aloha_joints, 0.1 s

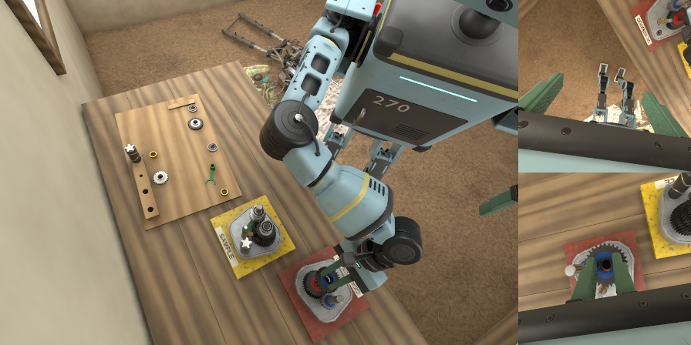R joints 108 9 -103 85 -117 91 120, 557 -63 929, 37 -33 -87, -66 -75 0, 22. L joints 119 39 -66 113 109 -114 79, 395 177 1181, 0 0 -100, 0 -100 0, 110. Torso joints 460. Base. Camera 724 -252 1624, -47 -9 -88, -34 93 9
[2.073, 0.688, -1.145, 1.965, 1.910, -1.998, 1.380, 1.00, 1.887, 0.160, -1.801, 1.480, -2.035, 1.592, 2.101, 0.20, 0.460, 0.000, 0.000, 0.000]

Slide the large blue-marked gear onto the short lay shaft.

[2.071, 0.688, -1.146, 1.966, 1.910, -1.997, 1.380, 1.00, 1.886, 0.159, -1.810, 1.476, -2.035, 1.582, 2.102, 0.01, 0.460, 0.000, 0.000, 0.000]
